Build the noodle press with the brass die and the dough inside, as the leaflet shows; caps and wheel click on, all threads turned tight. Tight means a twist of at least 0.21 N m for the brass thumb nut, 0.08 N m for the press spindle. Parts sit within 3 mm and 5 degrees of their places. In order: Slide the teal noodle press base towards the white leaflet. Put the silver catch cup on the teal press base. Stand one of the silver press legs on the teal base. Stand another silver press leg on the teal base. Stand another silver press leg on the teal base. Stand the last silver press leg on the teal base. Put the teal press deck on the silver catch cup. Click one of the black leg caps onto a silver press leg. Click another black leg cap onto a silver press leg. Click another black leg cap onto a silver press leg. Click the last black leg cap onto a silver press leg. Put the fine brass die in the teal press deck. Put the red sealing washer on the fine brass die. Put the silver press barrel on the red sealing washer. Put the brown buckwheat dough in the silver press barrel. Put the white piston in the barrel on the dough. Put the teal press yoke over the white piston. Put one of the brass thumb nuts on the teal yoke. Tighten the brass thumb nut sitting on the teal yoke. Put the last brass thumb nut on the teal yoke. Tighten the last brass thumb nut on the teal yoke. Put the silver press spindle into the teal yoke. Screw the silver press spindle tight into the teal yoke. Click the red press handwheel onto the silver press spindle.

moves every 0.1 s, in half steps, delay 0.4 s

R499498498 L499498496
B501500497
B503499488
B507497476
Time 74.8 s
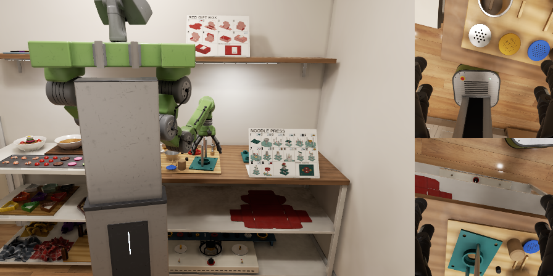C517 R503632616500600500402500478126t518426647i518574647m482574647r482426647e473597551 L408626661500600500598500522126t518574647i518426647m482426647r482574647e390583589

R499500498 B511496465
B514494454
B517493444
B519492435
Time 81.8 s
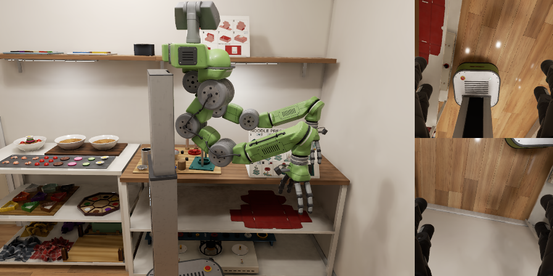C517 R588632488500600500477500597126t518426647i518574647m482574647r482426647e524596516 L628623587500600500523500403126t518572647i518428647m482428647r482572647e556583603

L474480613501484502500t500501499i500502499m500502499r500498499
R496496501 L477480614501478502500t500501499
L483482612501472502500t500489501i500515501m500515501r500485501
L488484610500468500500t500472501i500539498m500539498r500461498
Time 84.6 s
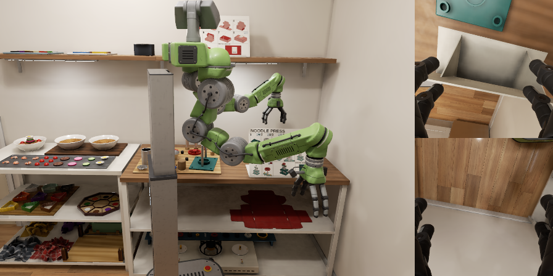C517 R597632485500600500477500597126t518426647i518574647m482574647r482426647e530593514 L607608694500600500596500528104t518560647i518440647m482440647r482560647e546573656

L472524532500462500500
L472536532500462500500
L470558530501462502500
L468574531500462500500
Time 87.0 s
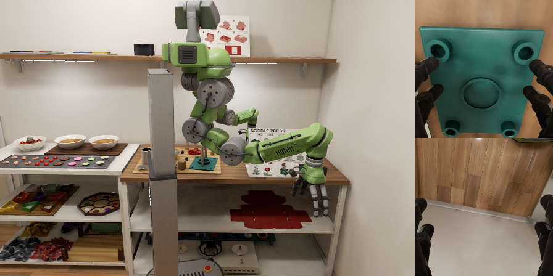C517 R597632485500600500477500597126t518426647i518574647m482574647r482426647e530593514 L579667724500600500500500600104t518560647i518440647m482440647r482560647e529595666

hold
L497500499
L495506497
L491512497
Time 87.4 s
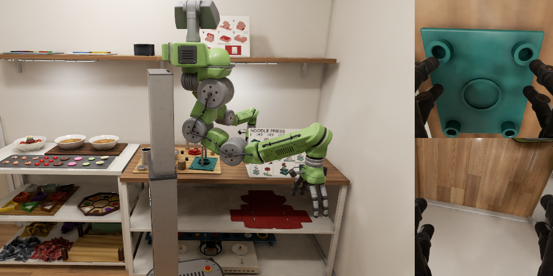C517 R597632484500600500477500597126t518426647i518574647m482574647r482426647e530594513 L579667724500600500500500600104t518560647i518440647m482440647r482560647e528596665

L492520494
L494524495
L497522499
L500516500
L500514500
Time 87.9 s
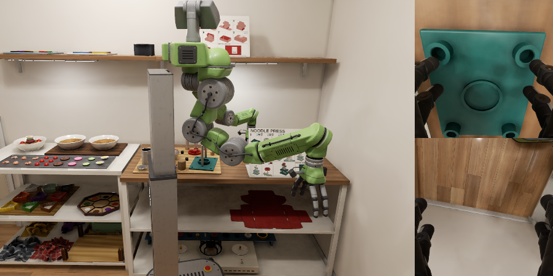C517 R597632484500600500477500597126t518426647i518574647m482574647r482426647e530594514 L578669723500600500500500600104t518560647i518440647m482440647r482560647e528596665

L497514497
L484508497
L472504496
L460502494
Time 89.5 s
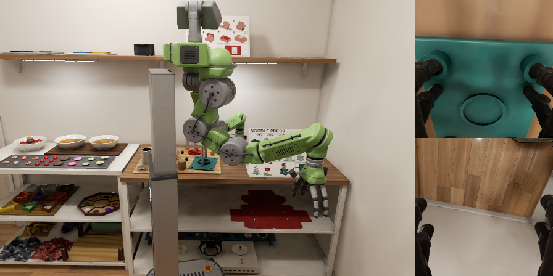C517 R597632484500600500477500597126t518426647i518574647m482574647r482426647e529594514 L558675721502600501500499600099t516560647i518445647m482440647r482560647e513609656

L458506494t505502500i500485497
Li500485496
Li500485496
Lt505504499i500485496
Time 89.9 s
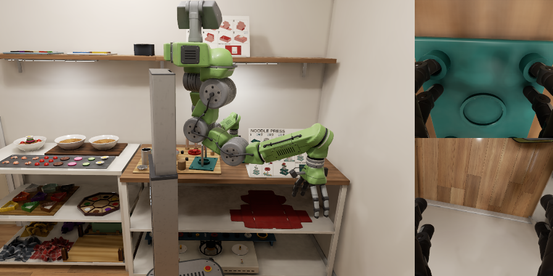C517 R597632484500600500477500597126t518426647i518574647m482574647r482426647e529594514 L547675720502600500500500600099t518558646i518443647m482440647r482560647e507613652

Li500484496
Lt504505499
Lt503506499i500484496
L482504497
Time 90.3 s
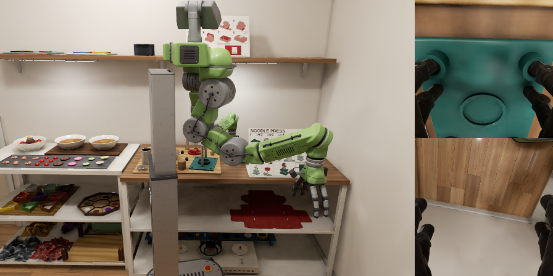C517 R597632484500600500476500597126t518426647i518574647m482574647r482426647e529594514 L546675720502600501500499600099t519558647i518442647m482440647r482560647e506613652

L487504498t502507499
L497500499t502508499
L506492500
L506478500t501509498i500486496
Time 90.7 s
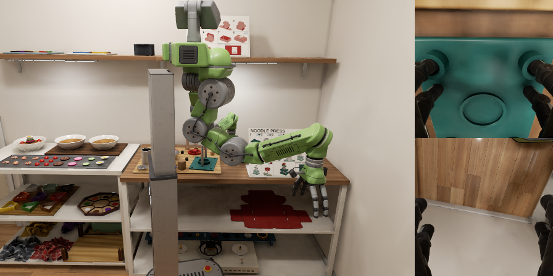C517 R597632484500600500476500597126t518426647i518574647m482574647r482426647e530594514 L545675720501600501501499600100t520557647i518441647m482440647r482560647e506614652

L504462501i500488496
L502456499i500491497
L501462497t497500500i500503501
L499478498t497495501i500511503
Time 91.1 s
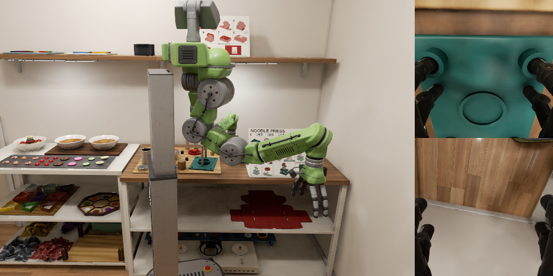C517 R597632485500600500476500597126t518426647i518574647m482574647r482426647e530594514 L545674720500600500500500600105t522559647i518437646m482440647r482560647e507613653

Li500512503
hold
Li500504501
hold
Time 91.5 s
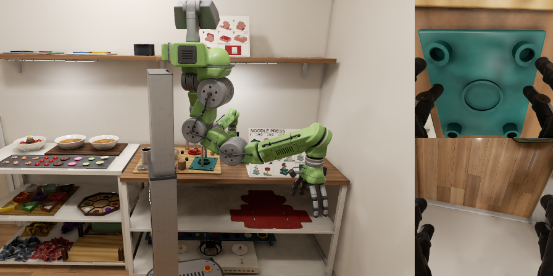C517 R597632485500600500476500597126t518426647i518574647m482574647r482426647e530594514 L546667720500600500500500600122t522566645i518427643m482440647r482560647e508612653

Lt499501501i500499501m500498500r500502500
L496488495t499507501i500493501m500492500r500508500
L489470493t500507500i500493500
L472460486
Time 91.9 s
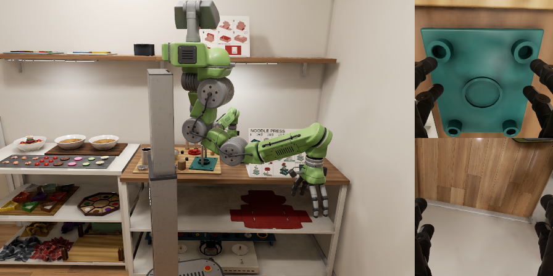C517 R597632485500600500477500597126t518426647i518574647m482574647r482426647e530594513 L546666720500600500500500600105t519561646i518439646m482440647r482560647e508612653

L449462476
L425462469t500501500r500501500
L412460467
L404462469
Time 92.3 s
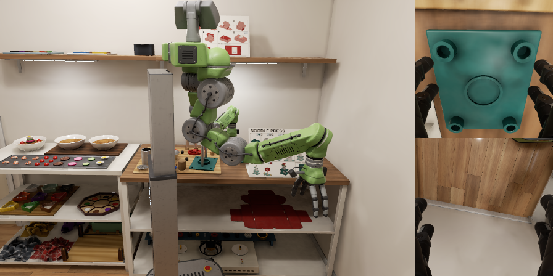C517 R597632485500600500477500597126t518426647i518574647m482574647r482426647e530594514 L544662719500600500500500600118t519567647i518433647m482433647r482567647e507613652

L400464475
L395472480
L392480483
L390492488499502503500
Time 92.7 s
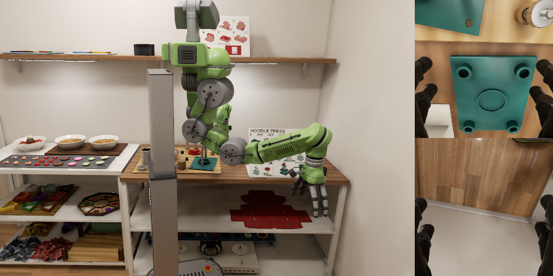C517 R597632484500600500477500597126t518426647i518574647m482574647r482426647e530594514 L527654712501600501500499600120t519568647i518432647m482432647r482568647e499616644

L388502491
L391512494
L392518496
L391522499
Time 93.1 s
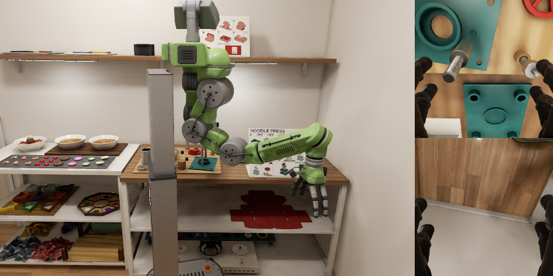C517 R597632484500600500477500597126t518426647i518574647m482574647r482426647e530594513 L508649709501600501500499600120t519568647i518432647m482432647r482568647e493615640

L391522500
L393522500
L393522498
L394520495
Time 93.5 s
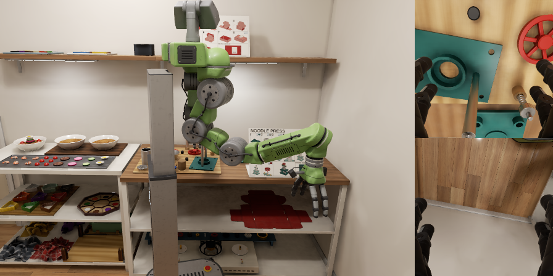C517 R597632484500600500477500597126t518426647i518574647m482574647r482426647e530594513 L483653708501600500501500600120t519568647i518432647m482432647r482568647e487616636

L393520494
L408518493
L429514493
L456508495
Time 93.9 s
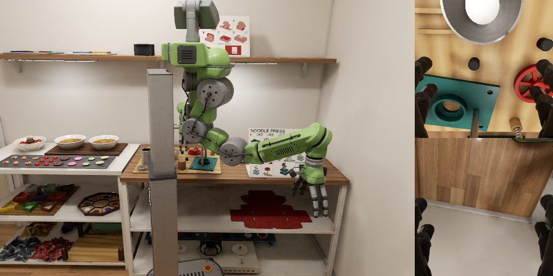C517 R597632484500600500477500597126t518426647i518574647m482574647r482426647e530594513 L460657708501600500501500600120t519568647i518432647m482432647r482568647e482616637

L480502498
hold
hold
hold
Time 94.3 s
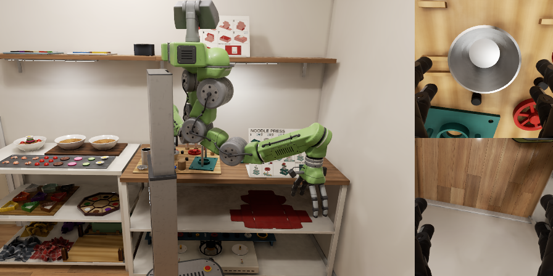C517 R597632484500600500477500597126t518426647i518574647m482574647r482426647e530594513 L446660707500600500501500600120t519568647i518432647m482432647r482568647e478616639

Le501472497
Le501472497
L500502500
hold
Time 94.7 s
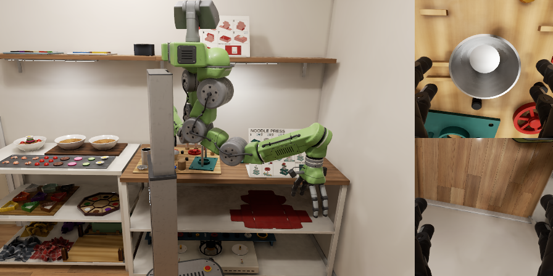C517 R597632484500600500477500597126t518426647i518574647m482574647r482426647e530594513 L445661707500600500501500600120t519568647i518432647m482432647r482568647e477616640

hold
L500502500t500499500
L503516501t500493500i500506500m500506500r500494500
L504532501t500488500i500512500m500511500r500489500
L504544499t500489500i500512500m500511500r500489500
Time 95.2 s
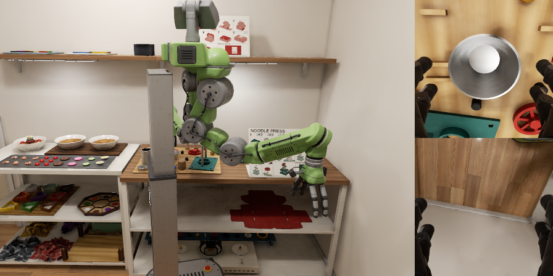C517 R597632484500600500477500597126t518426647i518574647m482574647r482426647e530594513 L445661707500600500501500600120t519568647i518432647m482432647r482568647e477616640

L502546499t500492500i500511500m500511500r500489500
L500530500t500495500i500512500m500511500r500489500
Lt500496500i500512500m500511500r500489500
L499500498t500495500i500511500m500511500r500489500
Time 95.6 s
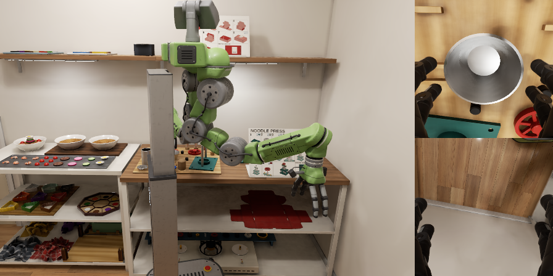C517 R597632484500600500477500597126t518426647i518574647m482574647r482426647e530594513 L445667707500600500501500600100t519558647i518442647m482441647r482559647e478617639

Lt500501500i500497500m500504500r500501500
Li500505500m500504500r500495500
Lt500494501i500514500m500512500r500487500
Lt500486500i500523498m500520498r500478498
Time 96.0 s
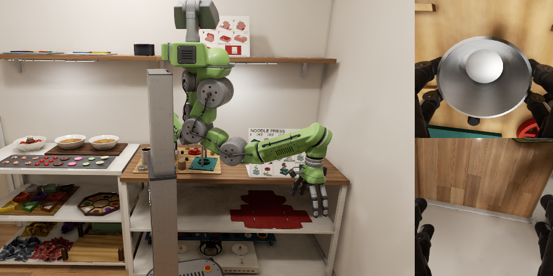C517 R597632484500600500477500597126t518426647i518574647m482574647r482426647e530594513 L446671707500600500501500600086t519553647i518451647m482452647r482550647e478618638

L500494500t500485500i500522498m500520498r500478498
L500476500
L505458503i500522498m500520498
L522454510499502498500
L542460520t499488501
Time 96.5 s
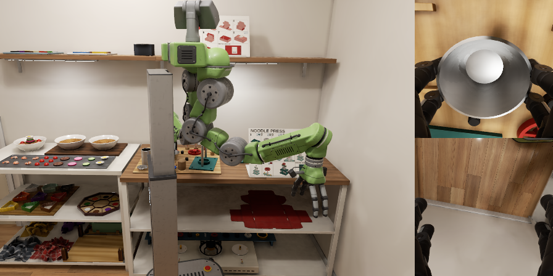C517 R597632484500600500477500597126t518426647i518574647m482574647r482426647e530594513 L446671707500600500501500600084t519553647i518453647m482454647r482548646e478618638

L565466534
L585466545
L596468547
L598466547
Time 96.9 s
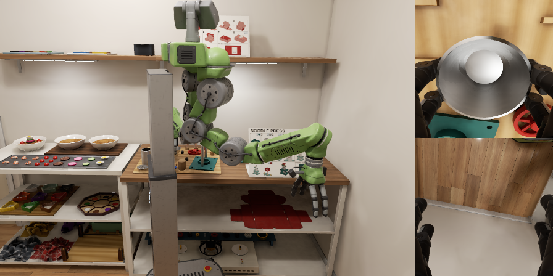C517 R597632484500600500477500597126t518426647i518574647m482574647r482426647e530594513 L450662709500600500502500600084t519552647i518453647m482454647r482547646e479616640

L597466543
L597466541
L600466538502502499500
L601466535
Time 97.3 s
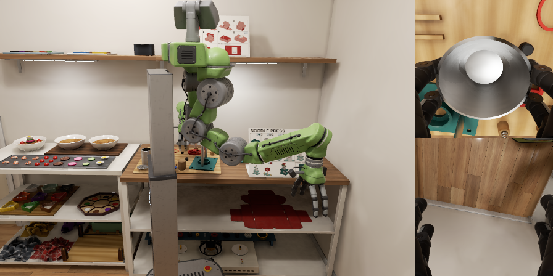C517 R597632485500600500477500597126t518426647i518574647m482574647r482426647e530594513 L469656719500600500502500600084t518553647i518453647m482454647r482547646e483614647

L602466531
L605468526
L605476520
L607488513499502498500
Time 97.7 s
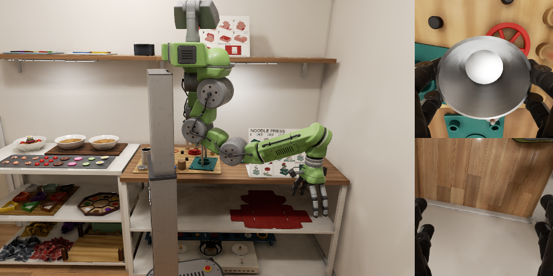C517 R597632485500600500477500597126t518426647i518574647m482574647r482426647e530594513 L488650727499600500502500600084t518553647i518453647m482454647r482547646e487611652

L604500505
L600508498
L598522491
L597534482
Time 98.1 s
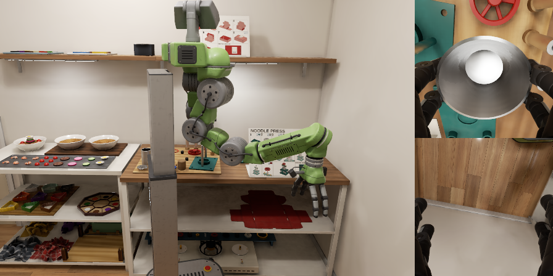C517 R597632485500600500477500597126t518426647i518574647m482574647r482426647e530594513 L513645733499600500503500600084t518553647i518453647m482454647r482547646e497606661

L597542474
L597544468
L594542460501502497500
L589540457
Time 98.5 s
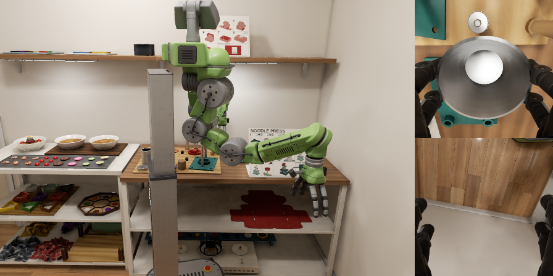C517 R597632485500600500477500597126t518426647i518574647m482574647r482426647e530594513 L532649732499600499503501600084t518553647i518453647m482454647r482547646e504605663

L572534461
L551526467
L525514480
hold
